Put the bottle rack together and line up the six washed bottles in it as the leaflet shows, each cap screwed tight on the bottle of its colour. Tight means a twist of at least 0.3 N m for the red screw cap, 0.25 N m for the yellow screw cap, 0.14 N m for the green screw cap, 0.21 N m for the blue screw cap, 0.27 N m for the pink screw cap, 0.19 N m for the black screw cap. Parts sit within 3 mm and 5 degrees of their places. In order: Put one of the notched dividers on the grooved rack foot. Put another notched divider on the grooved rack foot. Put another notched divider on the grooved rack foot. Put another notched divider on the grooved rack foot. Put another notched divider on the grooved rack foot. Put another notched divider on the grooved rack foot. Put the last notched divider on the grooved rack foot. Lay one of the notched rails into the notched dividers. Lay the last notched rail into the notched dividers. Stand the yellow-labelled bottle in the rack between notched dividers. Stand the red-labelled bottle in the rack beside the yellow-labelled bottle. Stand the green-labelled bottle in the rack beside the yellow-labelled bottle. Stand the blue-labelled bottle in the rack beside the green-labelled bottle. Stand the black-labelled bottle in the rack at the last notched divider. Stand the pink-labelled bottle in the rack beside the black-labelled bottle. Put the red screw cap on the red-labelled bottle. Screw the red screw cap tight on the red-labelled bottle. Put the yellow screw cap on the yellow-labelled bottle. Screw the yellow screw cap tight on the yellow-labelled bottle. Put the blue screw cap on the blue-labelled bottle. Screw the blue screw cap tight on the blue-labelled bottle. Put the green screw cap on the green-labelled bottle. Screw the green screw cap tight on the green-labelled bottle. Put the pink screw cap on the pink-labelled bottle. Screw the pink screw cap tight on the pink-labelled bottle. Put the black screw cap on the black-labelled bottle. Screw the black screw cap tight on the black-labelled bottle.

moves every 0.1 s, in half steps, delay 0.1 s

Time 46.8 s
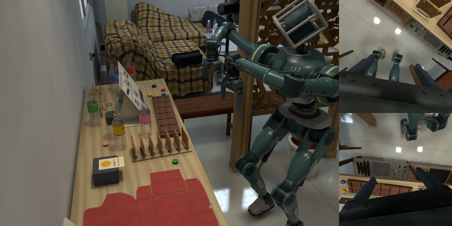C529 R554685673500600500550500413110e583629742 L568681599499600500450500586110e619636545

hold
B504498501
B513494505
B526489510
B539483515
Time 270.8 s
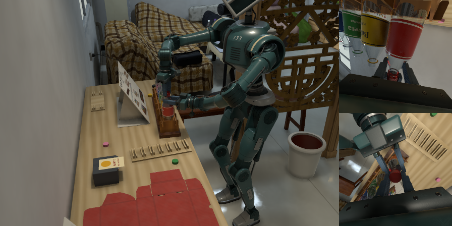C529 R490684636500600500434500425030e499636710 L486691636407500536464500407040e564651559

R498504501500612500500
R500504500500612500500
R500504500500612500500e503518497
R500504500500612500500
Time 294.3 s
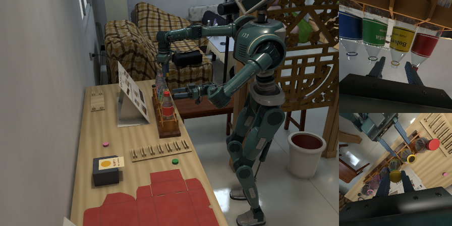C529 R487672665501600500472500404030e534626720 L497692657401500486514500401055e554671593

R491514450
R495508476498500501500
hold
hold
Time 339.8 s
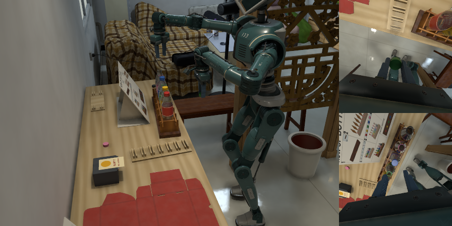C529 R482651694500600501570500571042e536615743 L532674608500600500480500598030e573633548

B505515456
B506518447
B507521439
B508523432
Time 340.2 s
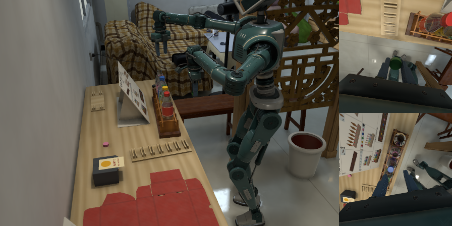C529 R484651707500600501579500561042e545615748 L521674614500600500493500600030e552633550

B508524427
B509526423
B510527419
B510528417
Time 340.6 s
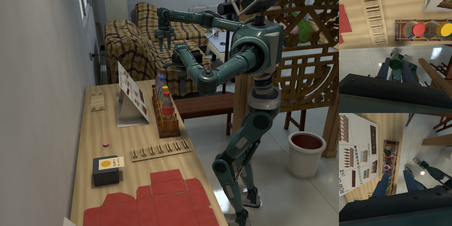C529 R491651729500600501592500539042e559615754 L505673630500600500518500598030e522633558

B510528417
B510527418
L500500500 B510526421
B509525425
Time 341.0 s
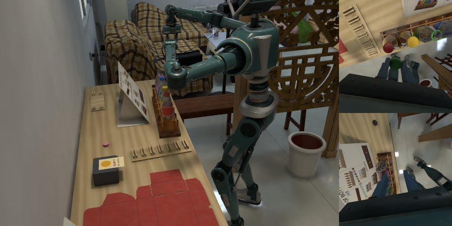C529 R502651745500600501598500519042e575615755 L494674646500600500538500592030e492633575

B509524429
B508522435
B507520442
B505517451
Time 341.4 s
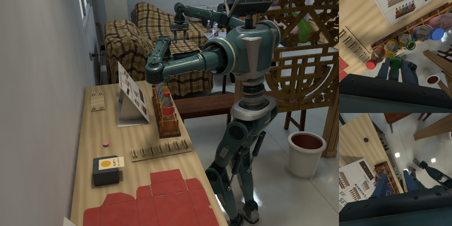C529 R514651759500600501600500499042e588615754 L487674663500600500556500583030e472633593

B504514460
B503510469
B502507479
B501503490
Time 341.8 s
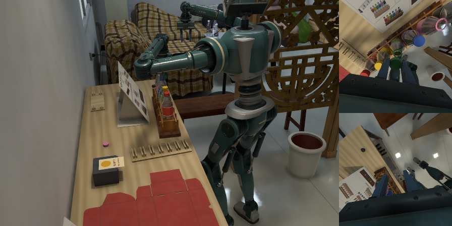C529 R523651765500600501599500487042e594615752 L485674673500600500566500576030e463633603

hold
hold
hold
hold
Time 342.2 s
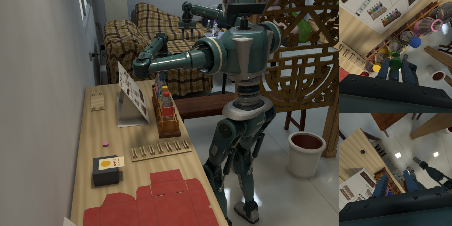C529 R523651766500600501599500487042e595615752 L485674674500600500566500575030e463633603

R494488484498504501514e500488497 L495500504
R488478468495510504500e503476495 L488502508
R475476453489528512500 L487502509
R464484447480548517500 L488500508
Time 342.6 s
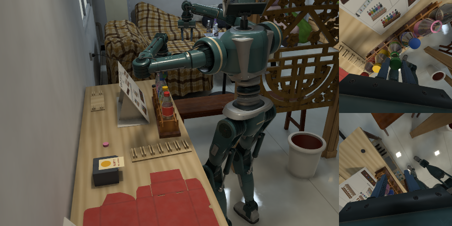C529 R522648761498600498598502481056e595612751 L483674675500600500566500575030e463633604

R457498448470564518500 L494500505
R455510454464570513500
R453520461457572508500
R453526464453570507500
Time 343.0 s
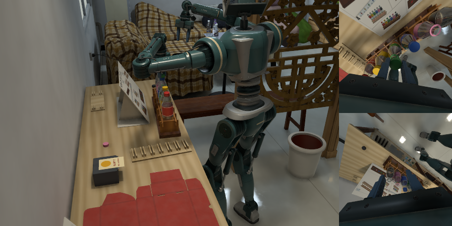C529 R512648751482597482579503439056e594617752 L482674675500600500566500575030e463633604

R454532469449568502500
R457532472446564496500
R458532473442560492500
R461532470443556489500
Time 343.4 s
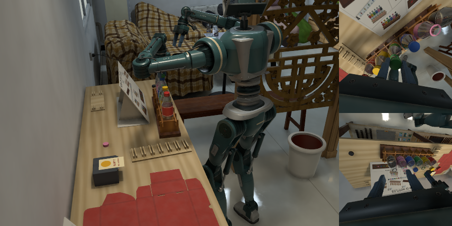C529 R503654744467585459541474413056e592626752 L482674675500600500566500575030e463633604

R470526478453544488500
R480520483465530491500
R486514483472522492500e500512500
R484514482474522491500e507478505
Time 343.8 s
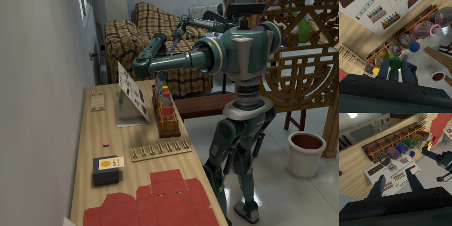C529 R496660739458571444511442419056e591632751 L482674675500600500566500575030e463633604

R484514482471524491500e508450509
R483516480467528489500e505442503 Le500494500
R483520478463530488500e497446497 L500500500
R485522473459532483500e493456492
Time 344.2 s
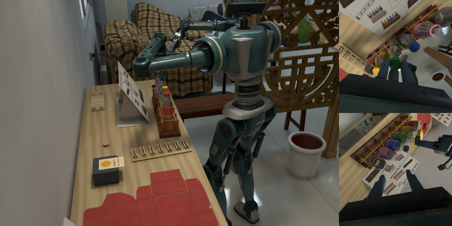C529 R493663735453562438493427432056e592622751 L482674675500600500566500575030e463633604

R485524465450536480500e489464491
R486528457445540476500e488472489
R490532453439544473500e489478491
R496532450437546473500e496484495
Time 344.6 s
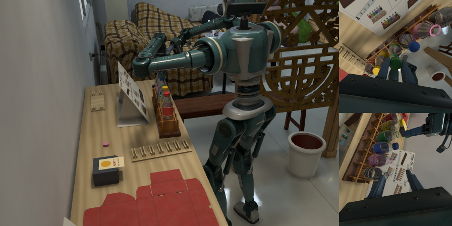C529 R490669728443546432467411468056e590615749 L482674675500600500566500575030e463633604

R502532445437548473500e511498506
R505532442437548473500e523520517
R510528441434548476500
R511526443435548480500
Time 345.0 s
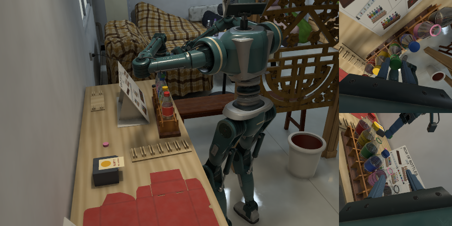C529 R491676716427528438448418524056e594620753 L482674675500600500566500575030e463632604

R512522450441544485500
R513516457450538491500e559632512
R514514461454534495500e560644493
R514514464455528497500e557648474
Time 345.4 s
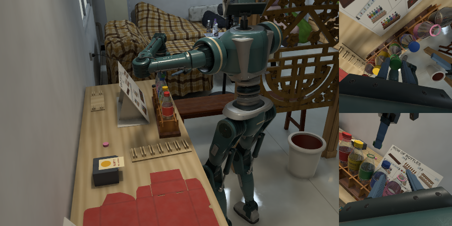C529 R494680705412513454456443569056e607647755 L482674675500600500566500575030e463632604

R515512468458522497500e543620465
R514510467459520499500e517568471
R511514455452524494500
R510524441441526488500
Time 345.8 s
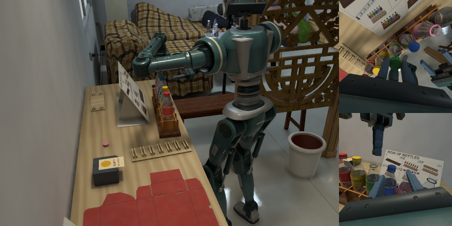C529 R496682697406502467468469590056e612664749 L482674675500600500566500575030e463632604

R502534426447524488500
R493538416468522494500
R485534422487516498500
R484526445497508500500e463528455
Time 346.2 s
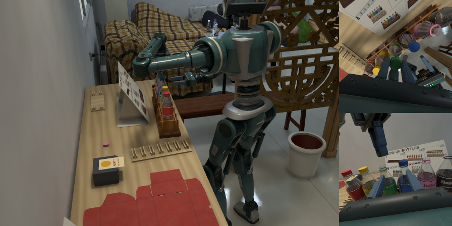C529 R495690679401500484484501599056e605677738 L482674675500600500566500575030e463632604

R486516469
R492506488503500500500
R499502498
hold
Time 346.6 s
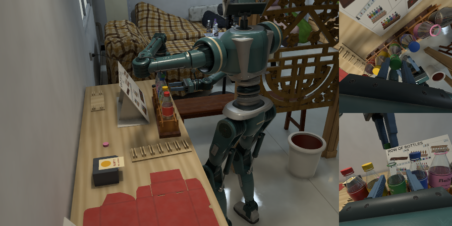C529 R494692675401500485485500599056e601678734 L482674675500600500566500575030e463632604

hold
hold
R488500492500500500497
R473498484
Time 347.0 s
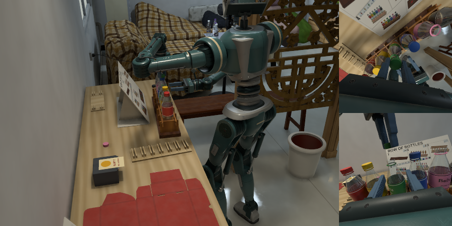C529 R492692674401500485485500599053e601678734 L482674675500600500566500575030e463632604

R460498482
R456500486
R460500490
R468500494e473494484
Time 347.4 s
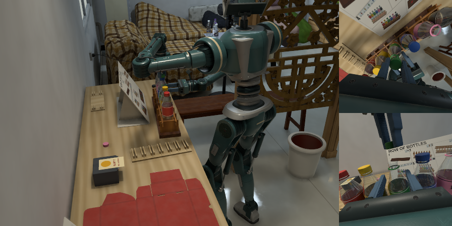C529 R483692672401500485485500599053e594678729 L482674675500600500566500575030e463632604

R482500497
hold
R500500500
R500498500499500498495
hold
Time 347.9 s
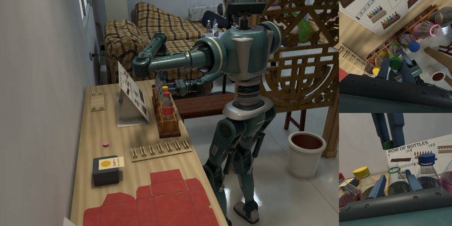C529 R482692671401500485485500599052e592678728 L482674675500600500566500575030e463632604

hold
R500500500501500502495
hold
R500502500500500500495
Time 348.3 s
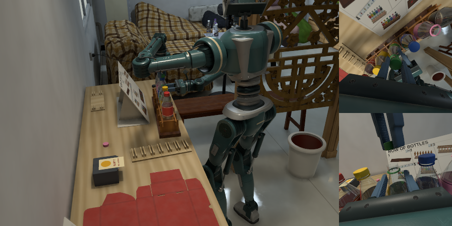C529 R482691671401500485485500599043e592678728 L482674675500600500566500575030e463632604

hold
hold
R500500500500500500495
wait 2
R500500500500500500505 L505516493500500500504
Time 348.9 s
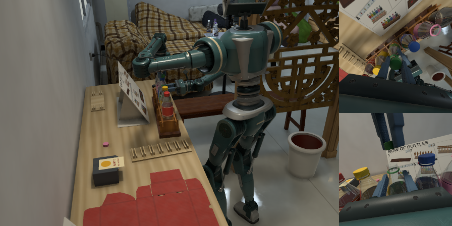C529 R482692671401500485485500599040e592678728 L482674675500600500566500575030e463632604

L511532488
L511538488498500501500
L505534493
L502530499
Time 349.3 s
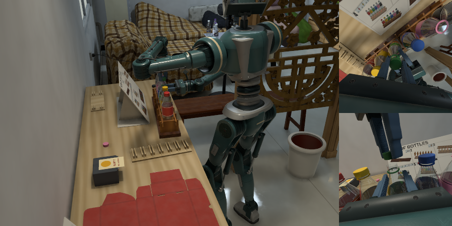C529 R482692671401500485485500599040e592678728 L484680673500600499566501575031e463634602

L500524500500508500500
L500514500502544499500
L500506500502584499500
L500506500500606500500
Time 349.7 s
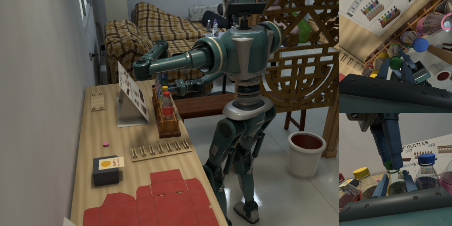C529 R482692671401500485485500599040e592678728 L484683673500600500585500552031e463635602

L500506500500610500500
L500506500500612500500
L500506500499612498500
L498506501499612498500
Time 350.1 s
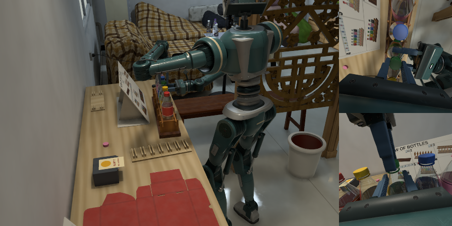C529 R482692671401500485485500599040e592678728 L484683673499600500597501475031e463635602

L500506500499610498500
R500500500500500500500 L499506498500610500500
L499506498500612500500e500492500
L499506498499612498500
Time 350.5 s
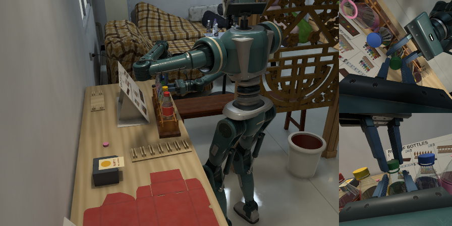C529 R482692671401500485485500599040e592678728 L484683673499600500550500413031e463635602

L497504500499612498500
L499504498500610500500
L499504498500610500500
L500504500498612501500
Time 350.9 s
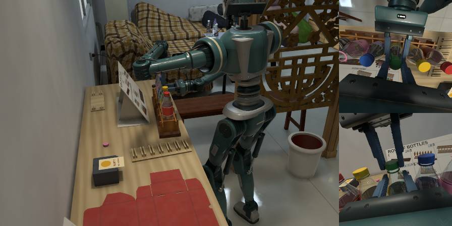C529 R482691671401500485485500599040e592678728 L484684673500600500473500404031e463635601

L498504501498612501500
L497504500500612500500
L497504500500610500500
L499504498500610500500e500496500
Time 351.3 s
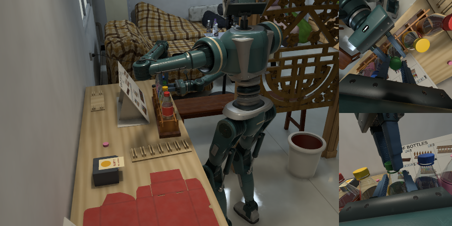C529 R482691671401500485485500599040e592678728 L484684673500600500412500453031e463635602

L500504500500604500500
L497504500500568500500
hold
hold
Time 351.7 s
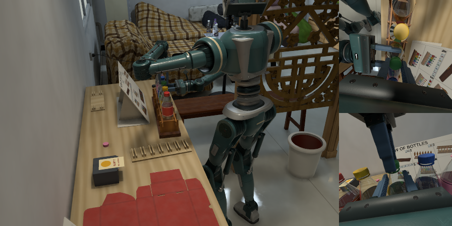C529 R482691671401500485485500599040e592678728 L484684673500600500400500500031e463635602

hold
L500504500500500503510
L500504500500500503509
hold
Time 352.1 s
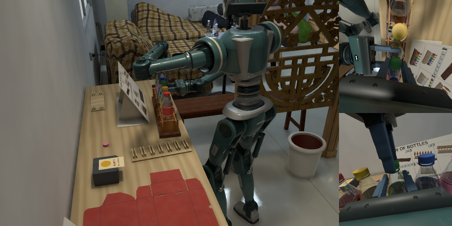C529 R482691671401500485485500599040e592678728 L484684673499600500400499500040e463635602

hold
L500498500500478500500
L500498500500436500500
L500500500500404500500
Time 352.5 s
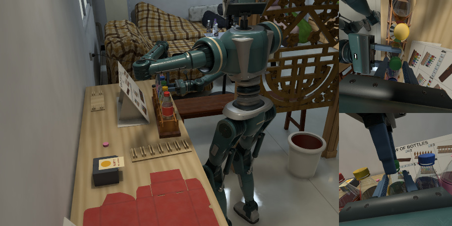C529 R482691671401500485485500599040e592678728 L484684673499600500404499471040e463635602

L500500500500392500500e500498500
L498500501500390500500
L498500501498390501500
L500500500498392501500
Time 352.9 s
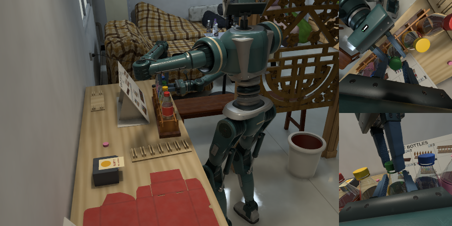C529 R482691671401500485485500599040e592678728 L484684673500600499446499416040e463635602

L500500500501392502500
L500500500501392502500e500498497
L500500500500390500500
L500500500500390500500
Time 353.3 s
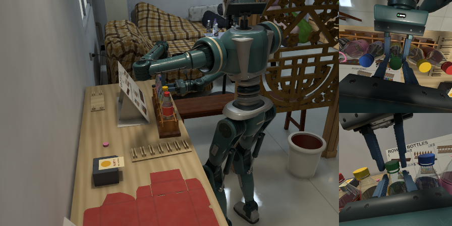C529 R482691671401500485485500599040e592678728 L484684673499600500521500402040e463635602

L500500500500392500500
L502500499500392500500
L500500500498390501500e498498501
L500500500498390501500
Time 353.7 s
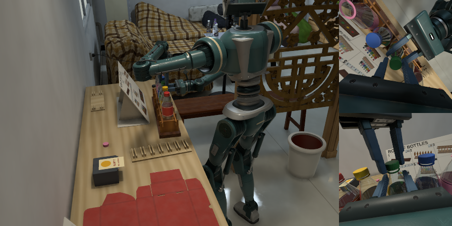C529 R482691671401500485485500599040e592678728 L484684673499600500585500447040e463636602

L500500500500392500500
L500500500500392500500
L500500500500392500500
L500500500500392500500
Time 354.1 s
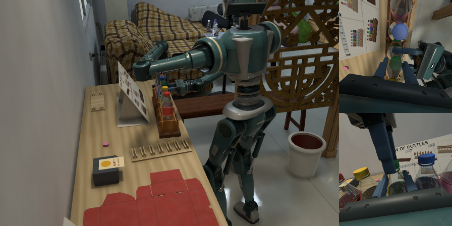C529 R482691671401500485485500599040e592678728 L484684673500600500595500532040e463636602

L500500500500390500500e500496500
L500502500500390500500
L500500500500392503500
L500500500500392503500
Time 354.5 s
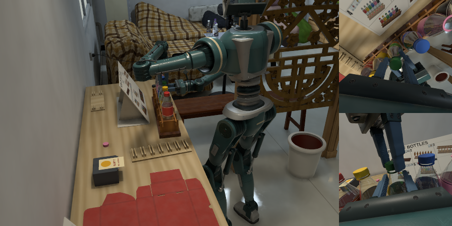C529 R482691671401500485485500599040e592678728 L484684673500600499552501585040e463636602

L500500500500392500500
L500500500500390500500
L500500500500390500500e500496500
L500500500501392502500
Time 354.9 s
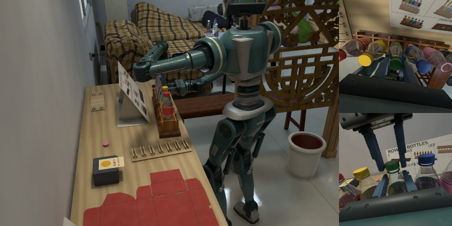C529 R482691671401500485485500599040e592678728 L484684673500600500476500597040e463637602

L500500500501392502500
L500500500500414500500
L500500500500456500500
hold
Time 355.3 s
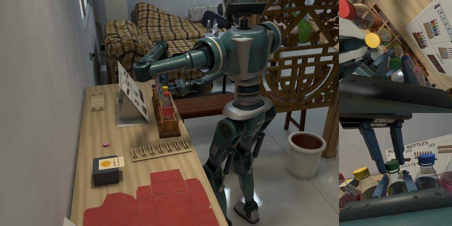C529 R482691672401500485485500599040e592678728 L484684673499600500426500567040e464637602

hold
L500500500500502500493
hold
hold
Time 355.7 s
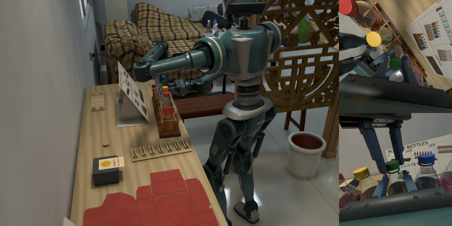C529 R482691671401500485485500599040e592678728 L484684673499600500426500568033e464637602

L500500500500500500493
hold
hold
L500500500500524500500
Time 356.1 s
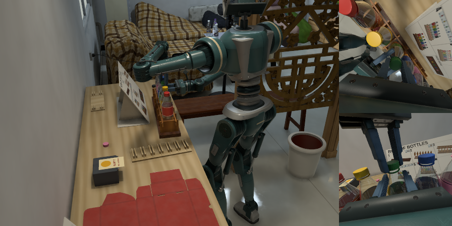C529 R482691671401500485485500599040e592678728 L484684673499600500427500569030e464637602

L500500500500566500493
L500500500499596498504
L500500500499606498500
L500500500500608500500e499492498
